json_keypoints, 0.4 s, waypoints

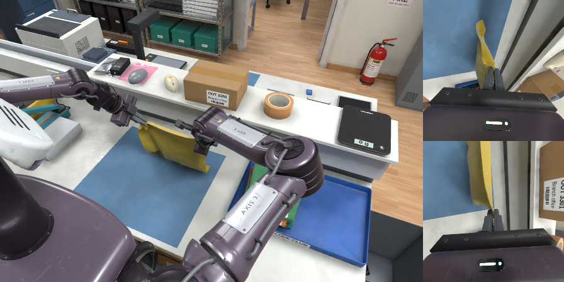R 636 -6 234, 54 28 -79, 82 0 57, 2. L 631 249 244, 45 -36 -82, 89 13 43, 2. Base. Camera -15 -320 975, 64 28 -72, 40 -92 -1
{"right": {"points": [570.7, -39.1, 329.0, 626.8, -6.0, 227.6, 644.9, -5.9, 240.1]}, "left": {"points": [576.2, 291.8, 341.8, 640.3, 250.4, 248.5, 620.8, 247.4, 239.0]}, "base": [0.0, 0.0, 0.000]}

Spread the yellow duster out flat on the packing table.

{"right": {"points": [513.0, -39.7, 285.6, 570.1, -6.7, 184.8, 586.6, -6.7, 196.1]}, "left": {"points": [519.8, 291.5, 296.5, 584.4, 250.4, 203.2, 562.5, 247.1, 192.8]}, "base": [0.0, -0.4, 0.000]}
